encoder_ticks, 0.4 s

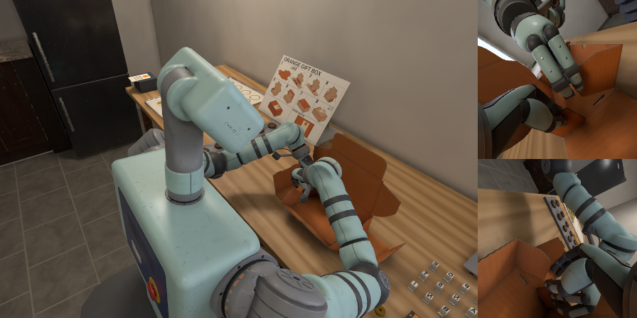R joints 59 14 -46 92 72 -78 -2, 479 115 78, 32 7 -95, 4 100 9, 18, tips 14 24 104, 18 55 106, 3 54 105. L joints 45 26 -14 81 106 -102 -30, 538 117 49, 10 -17 -98, -2 99 -17, 0, tips 10 -33 104, 18 -41 105, 3 -44 105. Torso joints 260. Base. Camera -104 -369 757, 45 66 -61, 82 -57 0
2720,2207,1526,3097,2863,1161,2027,18,14,24,104,18,55,106,3,54,105,2562,2346,1886,2969,3258,891,1711,0,10,-33,104,18,-41,105,3,-44,105,260,0,0,2048

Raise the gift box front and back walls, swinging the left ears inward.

2703,2335,1541,3337,2895,1038,2162,40,13,13,104,18,65,105,3,65,105,2561,2343,1885,2958,3257,891,1705,0,24,-59,91,16,-23,96,4,-35,100,260,0,0,2048
